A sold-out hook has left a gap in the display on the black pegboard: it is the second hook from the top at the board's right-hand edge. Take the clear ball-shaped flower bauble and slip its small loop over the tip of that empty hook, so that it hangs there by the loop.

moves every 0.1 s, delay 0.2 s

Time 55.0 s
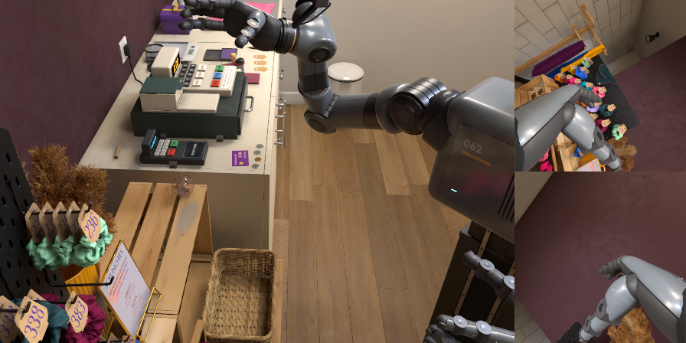C538 R480578455443487419424472558096t517487622i529606624m506607625r482607621e541664529 L558618348418482554555497583096t517513622i529394624m506393625r482393621e669692358

hold
R496503505500501499500
R490508513501502498500
R485515522502504497500
R480521529502505495500
R479525533502506495500
R479529534503507494500
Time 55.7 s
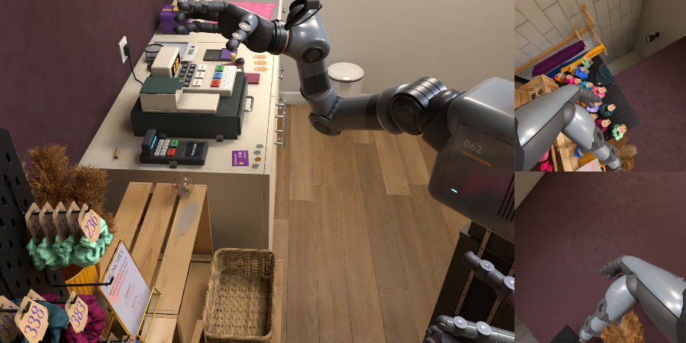C538 R474584464439491422425474561096t517487622i529606624m506607625r482607621e547668530 L558618348418482554555497583096t517513622i529394624m506393625r482393621e669692358

R481531535503507494500
R484533535503507494500
R486535534503507494500
R488537533502507494500
R490538532502507494500
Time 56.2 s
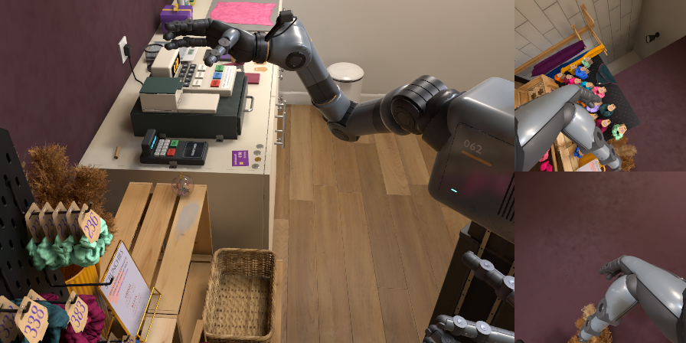C538 R464601483429503430431478569096t517487622i529606624m506607625r482607621e561674533 L558618348418482554555497583096t517513622i529394624m506393625r482393621e669692358

R492539531503507495500
R495540530503507494500
R497541529503506494500
R498541528503506494500
R499543528503507494500
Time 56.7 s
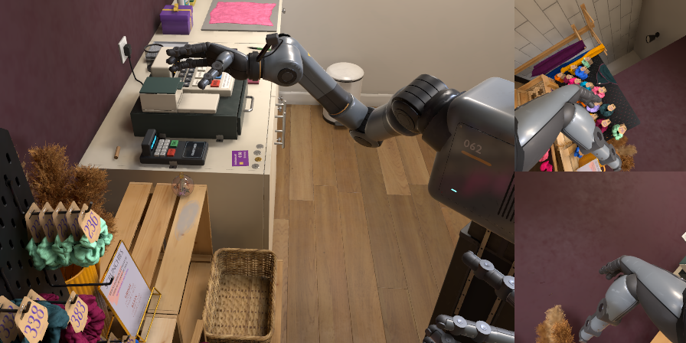C538 R460623500421514440438482576096t517487622i529606624m506607625r482607621e576679533 L558618348418482554555497583096t517513622i529394624m506393625r482393621e669692358

R501543527503507494500
R502544525503507494500
R503544524503507494500
R504545523502507494500
R505545522502506494500
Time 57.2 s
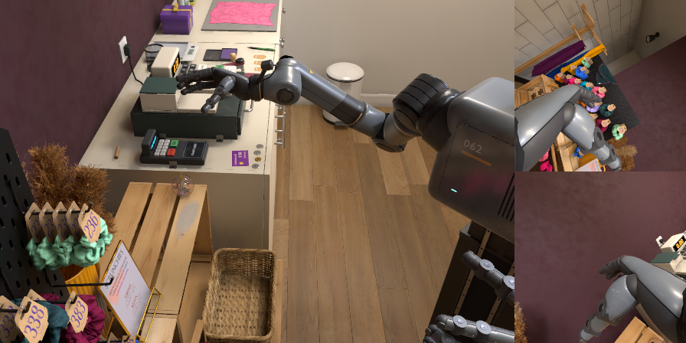C538 R460647515416525451447484583096t517487622i529606623m506607625r482607621e590682530 L558618348418482554555497583096t517513622i529394624m506393625r482393621e669692358

R506546521503507494500
R506547520503507494500
R507547518503507494500
R507548517503506493500
R506547516503506494500
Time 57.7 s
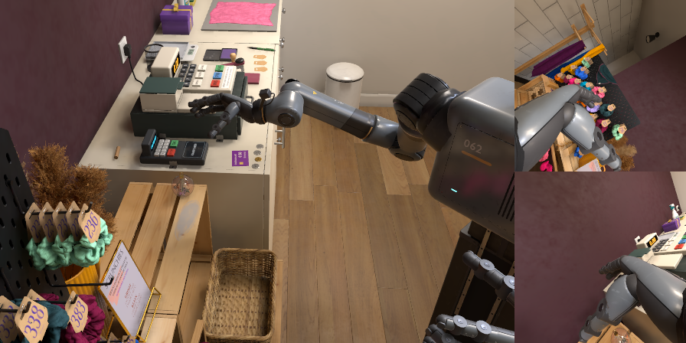C538 R463672526414537464456485588096t517487622i529606623m506607625r482607621e600686524 L558618348418482554555497583096t517513622i529394624m506393625r482393621e669692358

R505547514503507494500
R504547511502507494500
R501544508502505496500e500512479
R499538506e498510483
R497532503500500499500e496508487
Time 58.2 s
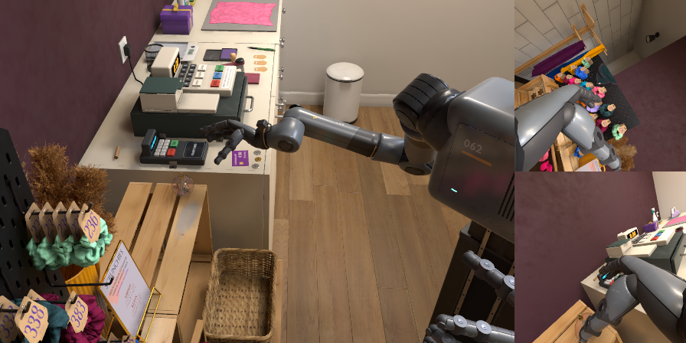C538 R466697534415546475464484592096t517487622i529606623m506607625r482607621e603691514 L558618348418482554555497583096t517513622i529394624m506393625r482393621e669692358

R495527501e493508489
R495517500
hold
hold
hold
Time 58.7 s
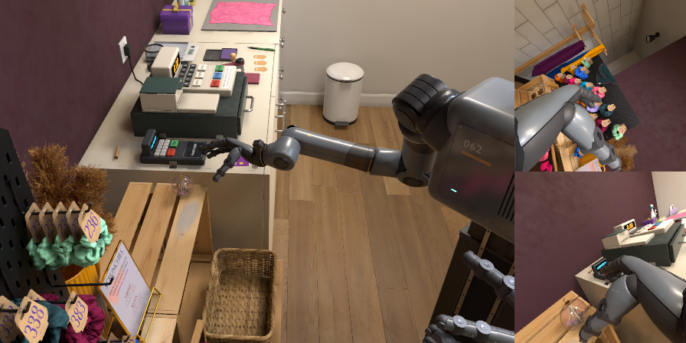C538 R464709535415547475464485592096t517487622i529606623m506607625r482607621e601694510 L558618348418482554555497583096t517513622i529394624m506393625r482393621e669692358

R500500500
hold
R498501498t500503501i500497501m500497500r500497500
R493503493t500504501i500496501m500495500r500495500e492507487
R486506488t500504501i500496501m500495500r500495500e484512477
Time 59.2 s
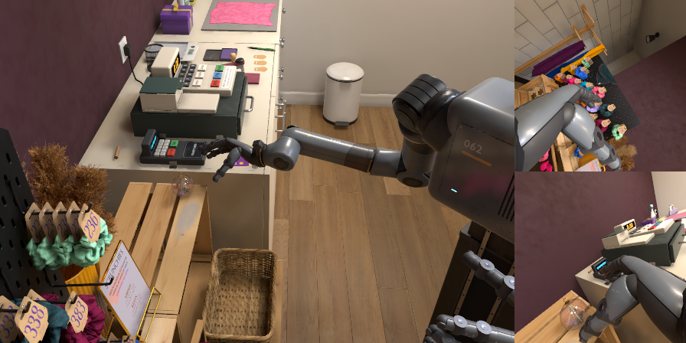C538 R463709534415547475464485592096t517488622i529605624m506606625r482606621e600695510 L558618348418482554555497583096t517513622i529394624m506393625r482393621e669692358

R481508485t500504501i499495500m500495500r500495500e478514472
R478510484t500504501i500498500m500499500r500496500e475514470
R477511485t500508502i500497501m500499501e474511471
R477510487t500502500i500499500m500498500e474508474
R480510489t500503500i500497500m500498500e477505479
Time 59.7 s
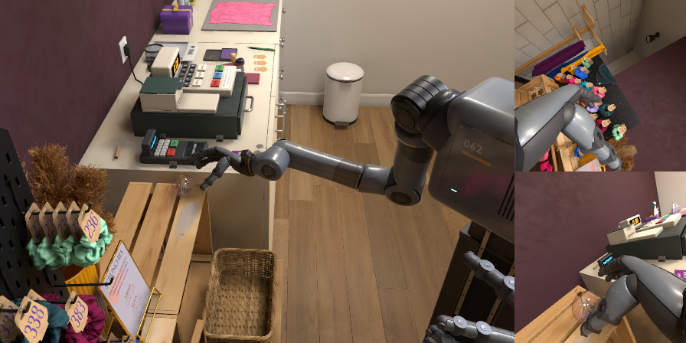C538 R453714527415547475464485592089t517495624i528599625m506601625r483598621e589701496 L558618348418482554555496583096t517513622i529394624m506393625r482393621e669692358

R483509491t500505501i500496501m500498500e481503484
R486507494t500509501i500494501m500497500e485501489
R490505496t500497499i500502499m500499499e489501493
R495503499m500500499
Rm500501500
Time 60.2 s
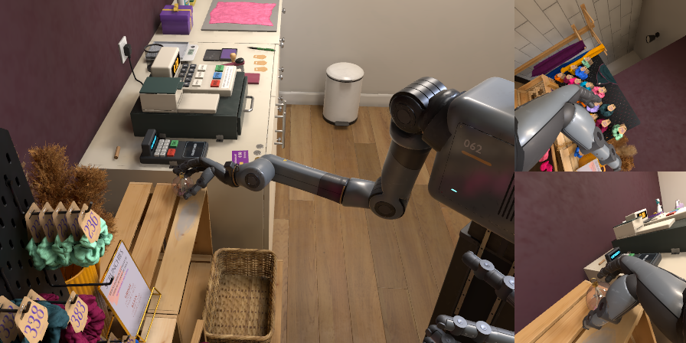C538 R445718523415547475464485592077t517502625i528593626m506597625r483598621e580703489 L558618348418482554555497583096t517513622i529394624m506393625r482393621e669692358

Ri500501500
Rt500503500i500495500m500496500r500497500
Rt500509500i499490500m500490500r501491500
Rt500512500i499488500m500488500r501488500
Rt500511500i499488500m500488500r501488500
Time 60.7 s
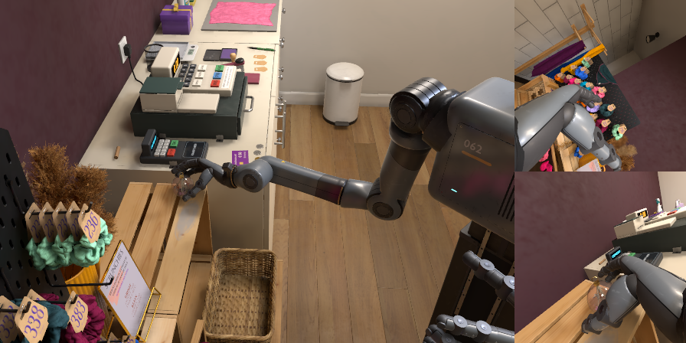C538 R444718523415547475464485592077t517500624i528592625m506593624r483594621e579703489 L558618348418482554555497583096t517513622i529394624m506393625r482393621e669692358

Rt500505500i499494500m500495500r500494500
Rt500499500i500495500m500499500r500495500
Rt500503500i500499500r500495500
Rt500508500i500498500m500498500
R500498500t500511500i500497500m500497500
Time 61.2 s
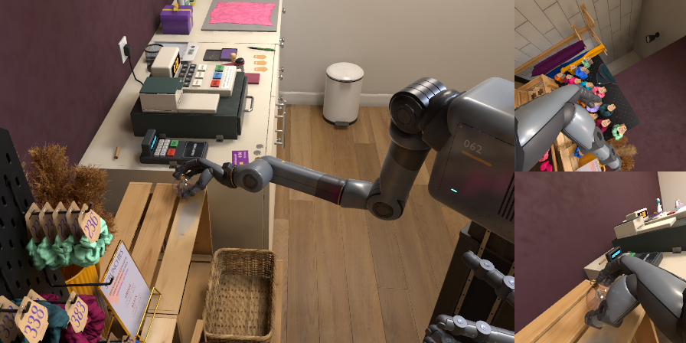C538 R444718523415547475464485592059t517507624i527581625m506585624r484581621e579703489 L558618348418482554555497583096t517513622i529394624m506393625r482393621e669692358

R501492500
R502484500t500510499i500495499m500493499r500498500
R506476500
R510472500i500495500
R514474501i500496500
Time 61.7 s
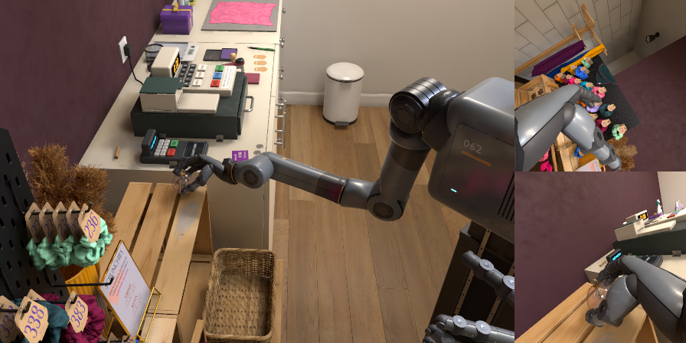C538 R445712523415547475464485592056t517510624i527579624m506585624r485579621e580703487 L558618348418482554555497583096t517513622i529394624m506393625r482393621e669692358

R514479501
R509489500
R502496500
hold
hold
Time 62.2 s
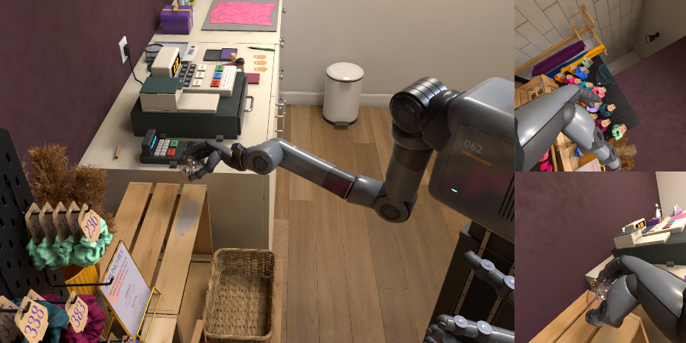C538 R451703523415547475464485592056t517510623i526579624m506585624r485579621e584703487 L558618348418482554555497583096t517513622i529394624m506393625r482393621e669692358

R504490496499497499500e502500501
R508479490498494497500e504499505
R512471482498491495500
R513467474498489494500
R513466468497488493500e502497520
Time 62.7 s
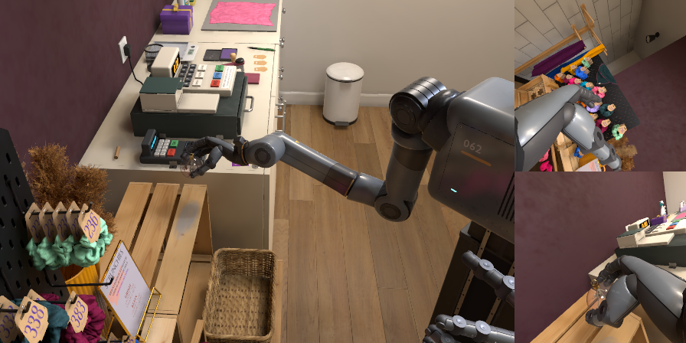C538 R453696519419550468457488589056t517510623i526579624m506585624r485579621e585703489 L558618348418482554555497583096t517513622i529394624m506393625r482393621e669692358

R512468464497487493500e502493535
R510470460497486493500e500487548
R510474457496486492500e493486544
R509477456496486492500
R507478454497486493500
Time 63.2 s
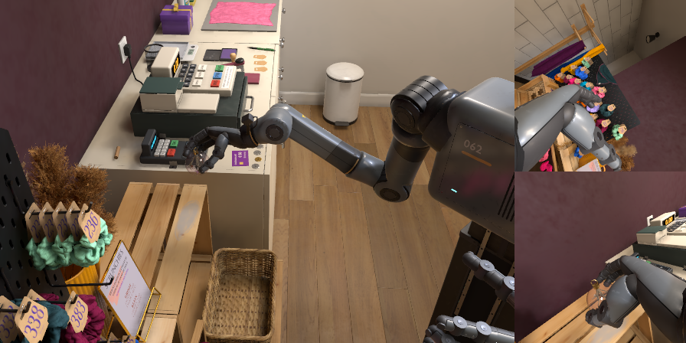C538 R460680498436557448437500577056t517510623i526579624m506585624r485579621e585698506 L558618348418482554555497583096t517513622i529394624m506393625r482393621e669692358

R506479453497486493500
R505480452497487492500e469496501
R505482452497487492500e466496496
R504484452497486493500e466495495
R503485452497487493500e465494493
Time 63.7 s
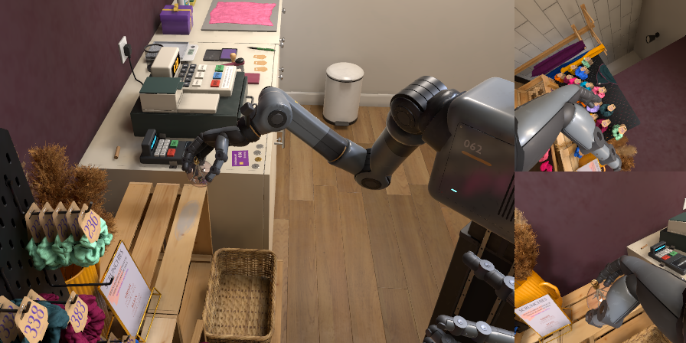C538 R465670472460561432421514559056t517510623i526579624m506585624r485579621e570695509 L558618348418482554555497583096t517513622i529394624m506393625r482393621e669692358

R502486451497488494500e465494489
R502487450498493496500e470495485
R502488449e474496482
R502489449e475495483
R502489448e471488494
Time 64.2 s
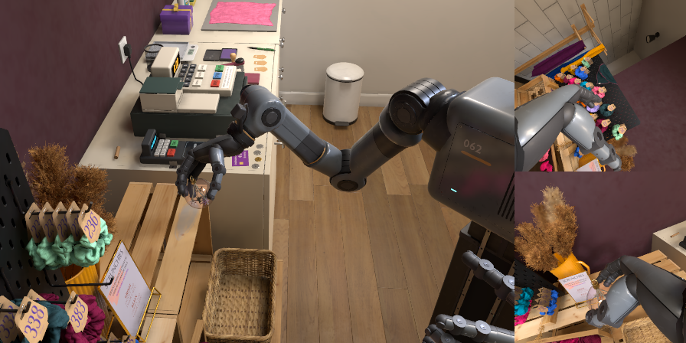C538 R466663445477561424414523545056t517510623i526579624m506585624r485579621e553693503 L558618348418482554555497583096t517513622i529394624m506393625r482393621e669692358

R501490449e467478504
R499492449e463471506
R498494450t501511500e462467502
R497494449e462467495
R496495451e466470487
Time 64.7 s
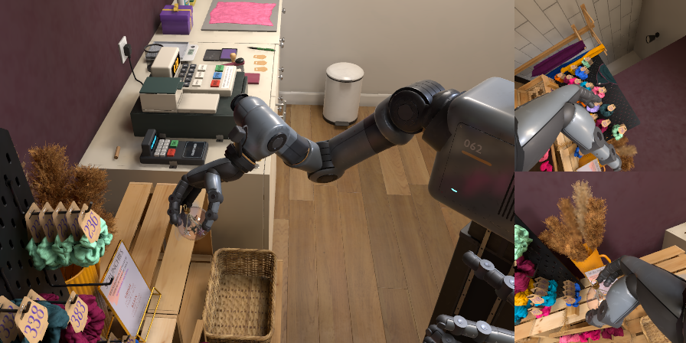C538 R466659417476561424414523545056t517510624i526579624m506585624r485579621e535681502 L558618348418482554555497583096t517513622i529394624m506393625r482393621e669692358

R496495454e469469484
R495496460e476474483
R495498466e481479483
R496499473e486483485
R496499479e491489486
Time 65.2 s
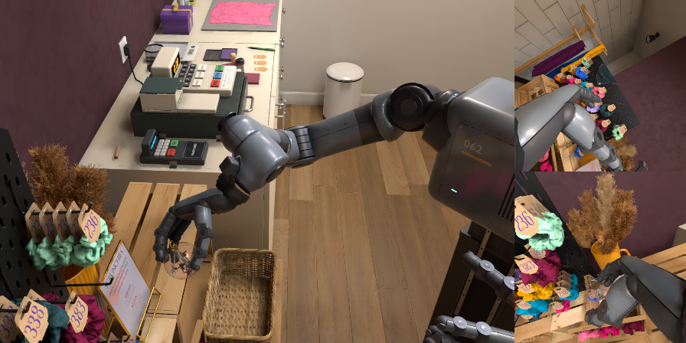C538 R464657394476561424414523545056t517510624i526579624m506585624r485579621e520666494 L558618348418482554555496583096t517513622i529394624m506393625r482393621e669692358

R498499488
R500500496
hold
hold
hold
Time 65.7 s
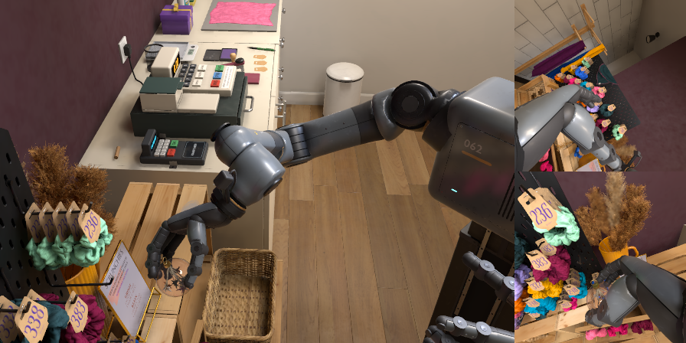C538 R463657388477561424414523545056t517510624i526579624m506585624r485579621e517663490 L558618348418482554555497583096t517513622i529394624m506393625r482393621e670692359

R496498496500500494500
R492495492499501488500
R489494489499501485500
R487495489499500484500
R487494490499500484500
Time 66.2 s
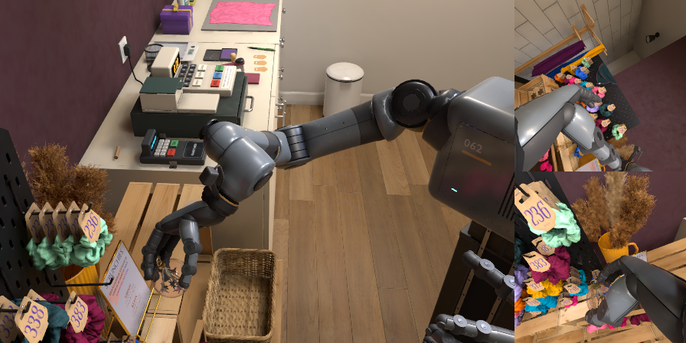C538 R460655385485563424419536546056t517510624i526579624m506585624r485579621e515661483 L558618348418482554555497583096t517513622i529394624m506393625r482393621e670692359

R487494492499501484500
R489495492499501486500
R490497493500500488500
R492498495500500490500
R494498497499501493500
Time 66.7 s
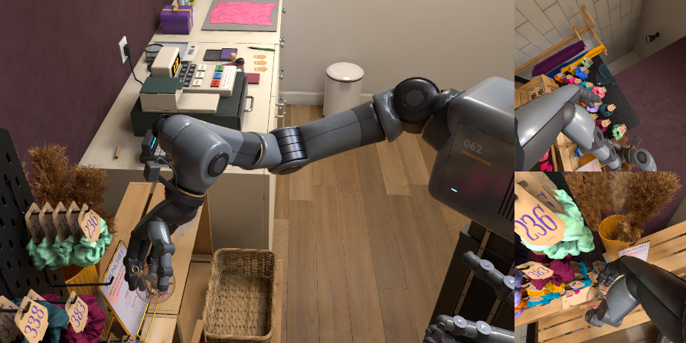C538 R454653380502564423432557545056t517510624i526579624m506585624r485579621e512654471 L558618348418482554555497583096t517513622i529394624m506393625r482393621e670692359

R497499499
hold
hold
hold
R497499500
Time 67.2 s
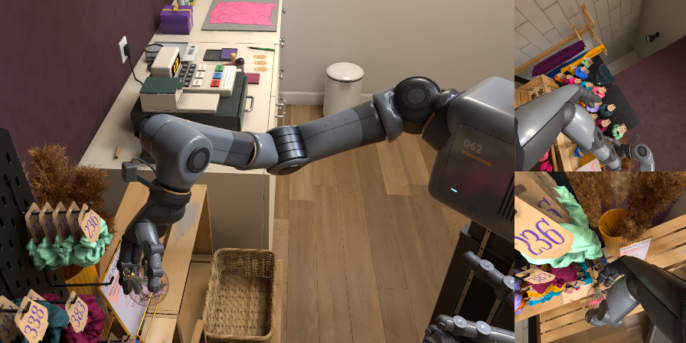C538 R453653380505563422436562545056t517510624i526579624m506585624r485579621e511652469 L558618348418482554555497583096t517513622i529394624m506393625r482393621e670692359

R493498500501499500500
R491499500
R492500500
R493503500
R494505500
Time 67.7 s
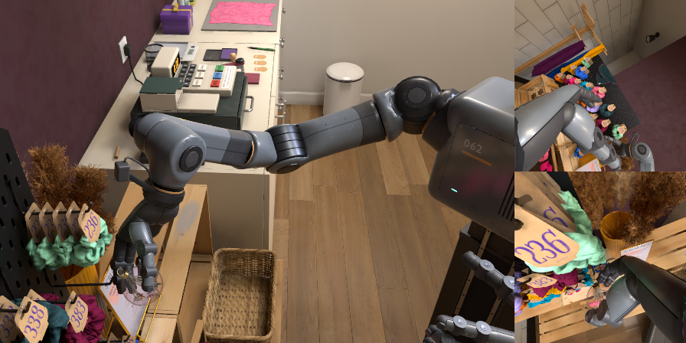C538 R449652380506563423436562545056t517510624i526579624m506585624r485579621e511650467 L558618348418482554555497583096t517513622i529394624m506393625r482393621e670692359

R495507500
R496508500e502505498
R496508500500500502500
R496508500500500504500
R495508501500500509500
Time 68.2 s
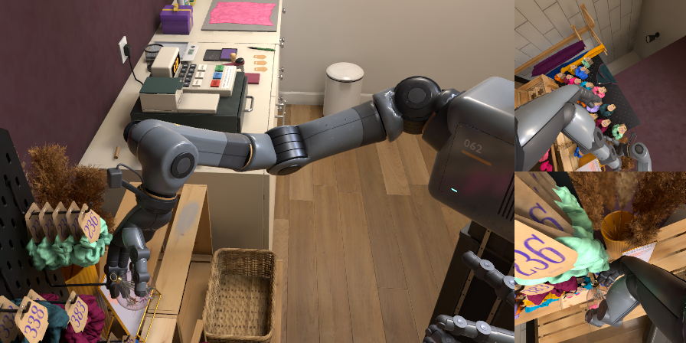C538 R447656379506563423435561545056t517510624i526579624m506585624r485579621e511651467 L558618348418482554555497583096t517513622i529394624m506393625r482393621e670692359

R494508501500500513500
R494508501500500515500
R494505500500499516500
R493503500501499516500
R493502500501499516500e499500516
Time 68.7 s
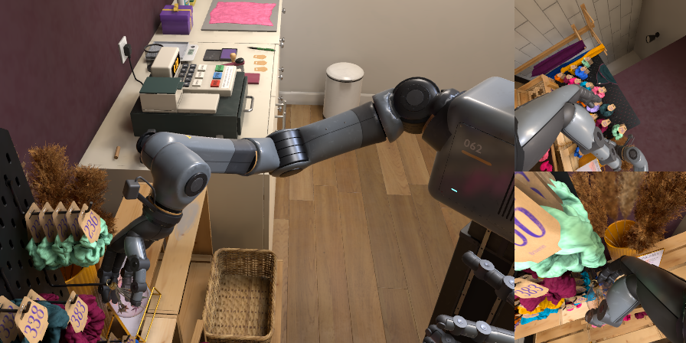C538 R443660380492563423422544545056t517510624i526579624m506585624r485579621e513656473 L558618348418482554555497583096t517513622i529394624m506393625r482393621e670692359

R493502501501499516500e499499517
R492502501502500517500e499497515
R491501501501500516500e499495514
R491501500500500515500e500497511
R492501500500500514500e501502507
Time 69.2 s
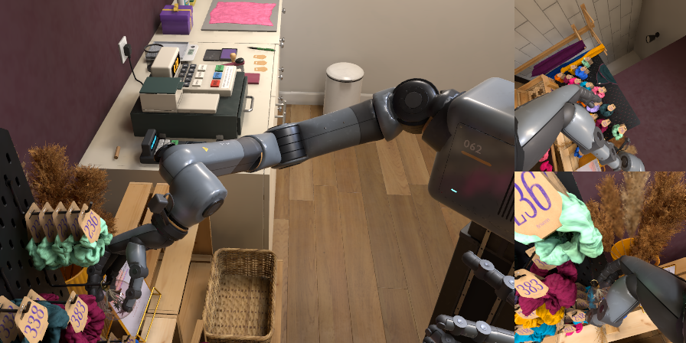C538 R438661380474560424412518545056t517510624i526579624m506585624r485579621e512655480 L558618348418482554555497583096t517513622i529394624m506393625r482393621e669692358

R493501500500500512500
R495501500500500507500
hold
hold
hold
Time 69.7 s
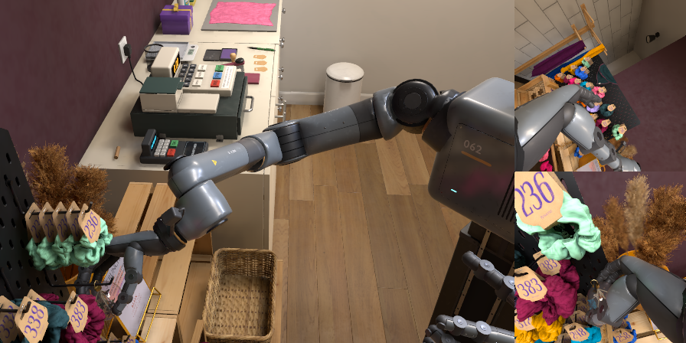C538 R435662380464555424410502544056t517510624i526579624m506585624r485579621e513656483 L558618348418482554555497583096t517513622i529394624m506393625r482393621e669692358

R501500500
R500501500t500508500i500498500m500496500e499496502
Rt500503500i500499500m500498500e499496502
R500500500t500499500i500501500m500501500r500501500
Rt500499500i500501500m500501500r500502500
Rt500498500i500502500m500502500r500503500
Rt500498500i500503500m500503500r500503500
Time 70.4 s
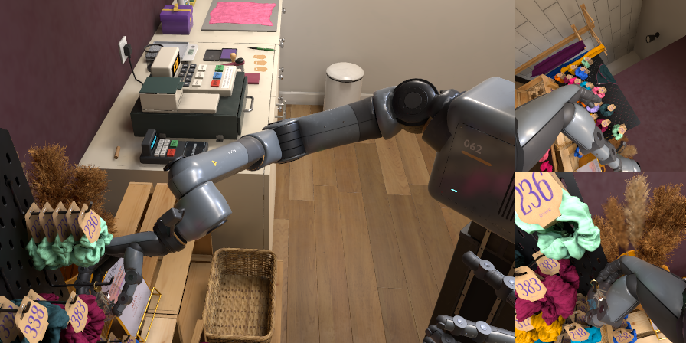C538 R435662380464555424410503544058t517508624i527580625m506586625r485579621e512655483 L558618348418482554555497583096t517513622i529394624m506393625r482393621e669692358

Rt500495500i501507500m500506500r499507500
Rt500490500i501514500m500510500r499514500
Rt500490500i501514500m500509500r499514500
Rm500505500
hold
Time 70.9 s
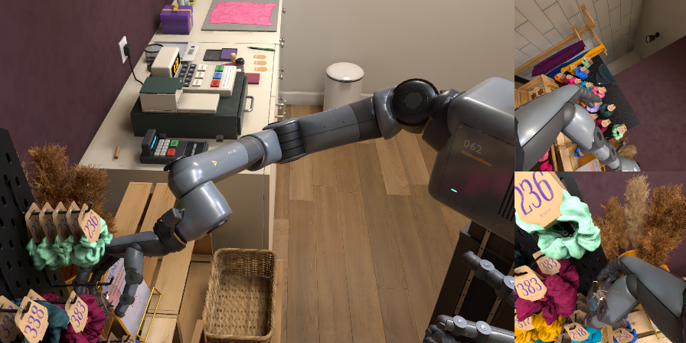C538 R435662379464555424410503544077t517500624i528592625m506594625r483591621e512655483 L558618348418482554555497583096t517513622i529394624m506393625r482393621e669692358

hold
R501499501t500497500i500503500m500504500r500504500
R504495507t500492498i501508499m500509500r499507500
R508489515t500492498m500509500r499507500
R514483524i500505499r499506500
R520480529
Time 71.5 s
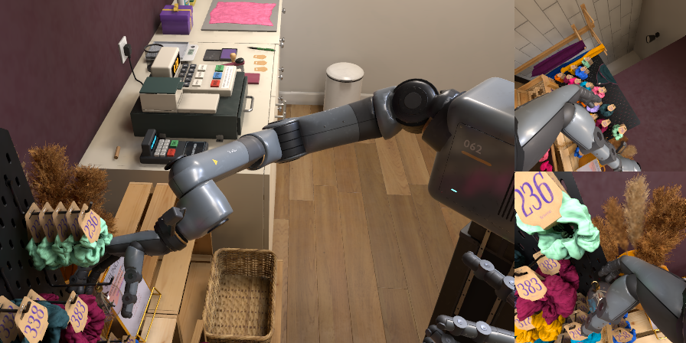C538 R436661381464555424410503544096t517491623i529604624m506604625r482603621e513654486 L558618348418482554555496583096t517513622i529394624m506393625r482393621e669692358

R526479530
R530480529
R530482525
R527485520
R523489516e507494519
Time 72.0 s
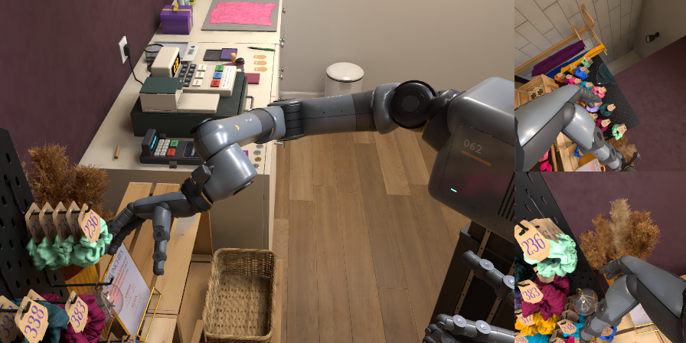C538 R448650396464555424411502545096t517487622i529607623m506607625r482607621e516649504 L558618348418482554555497583096t517513622i529394624m506393625r482393621e669692358

R519492512
R510495506
R503498502
hold
hold
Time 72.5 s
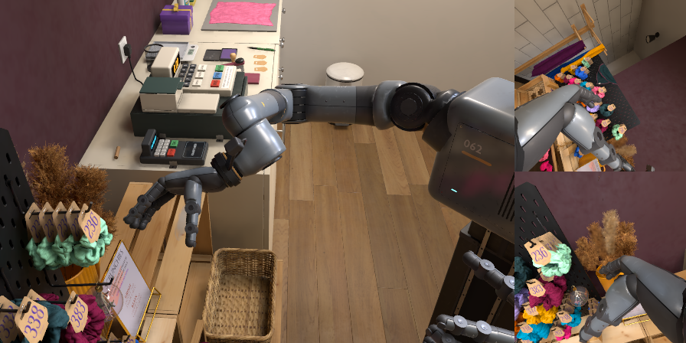C538 R458646403464555424411503545096t517487622i529607623m506607625r482607621e518646510 L558618348418482554555497583096t517513622i529394624m506393625r482393621e669692358

hold
hold
hold
hold
hold
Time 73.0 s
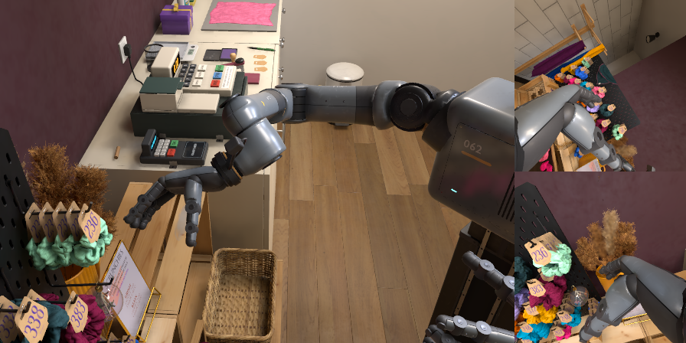C538 R458646403464555425410503544096t517487622i529607623m506607625r482607621e518646510 L558618348418482554555497583096t517513622i529394624m506393625r482393621e669692358

hold
hold
hold
hold
hold
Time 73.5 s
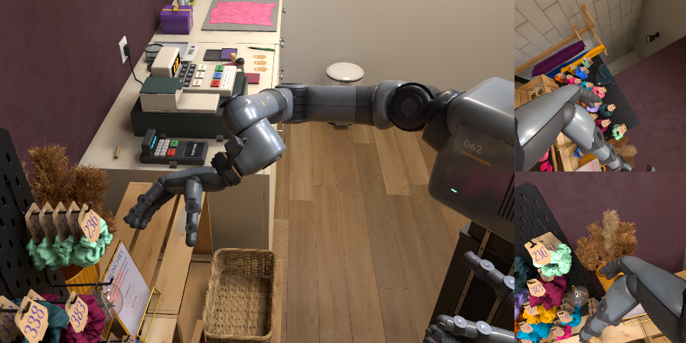C538 R458646403464555425410503544096t517487622i529607623m506607625r482607621e518646510 L558618348418482554555497583096t517513622i529394624m506393625r482393621e669692358

done
